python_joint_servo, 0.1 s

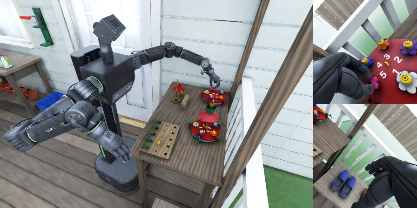R joints 143 98 -115 125 88 -81 19, 402 -379 249, 0 0 -100, 99 17 0, 81, tips 13 -10 103, 18 89 104, 3 90 105, -11 90 102, -24 88 86. L joints 101 70 -119 66 109 -37 -12, 579 540 82, 3 0 -100, -100 1 -3, 12, tips 13 -28 104, 20 -52 105, 5 -52 105, -8 -34 56, -18 -33 50. Torso joints 676. Base. Camera 711 -630 774, -38 68 -62, 88 48 0
right.servo_j([2.492, 1.712, -2.015, 2.182, 1.538, -1.414, 0.335])
right.gripper.move(0.081)
right.move_thumb(0.013, -0.010, 0.103)
right.move_index(0.018, 0.089, 0.104)
right.move_middle(0.003, 0.090, 0.105)
right.move_ring(-0.011, 0.090, 0.102)
right.move_little(-0.024, 0.088, 0.086)
left.servo_j([1.764, 1.229, -2.072, 1.148, 1.903, -0.640, -0.217])
left.gripper.move(0.012)
left.move_thumb(0.013, -0.028, 0.104)
left.move_index(0.020, -0.052, 0.105)
left.move_middle(0.005, -0.052, 0.105)
left.move_ring(-0.008, -0.034, 0.056)
left.move_little(-0.018, -0.033, 0.050)
torso.move(0.676)
base.move(0.000, 0.000, 0.000)

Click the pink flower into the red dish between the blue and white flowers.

left.servo_j([1.759, 1.228, -2.072, 1.147, 1.906, -0.636, -0.219])
left.gripper.move(0.013)
left.move_thumb(0.013, -0.026, 0.104)
left.move_index(0.020, -0.053, 0.105)
left.move_middle(0.005, -0.053, 0.105)
left.move_ring(-0.009, -0.034, 0.056)
